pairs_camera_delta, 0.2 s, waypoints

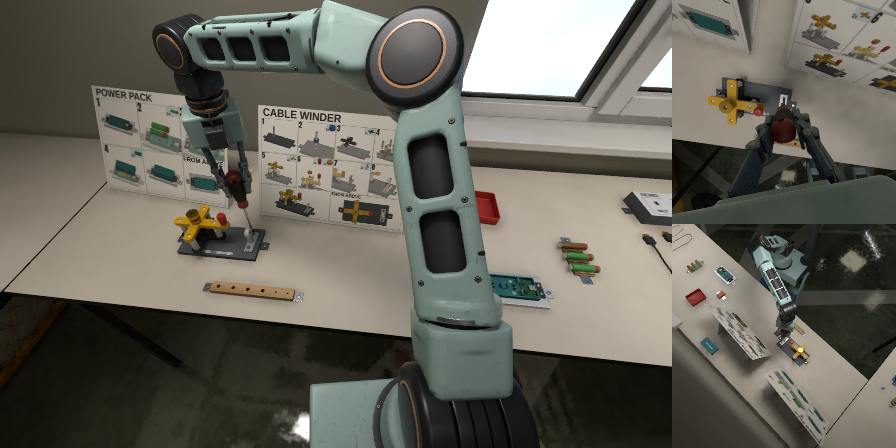R -223 -87 640, 0 65 76, 95 -24 21, 30. Base. Camera 1428, 0 -65 -76

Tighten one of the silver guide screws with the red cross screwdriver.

position x=+1 y=+2 z=+3 grip=-29
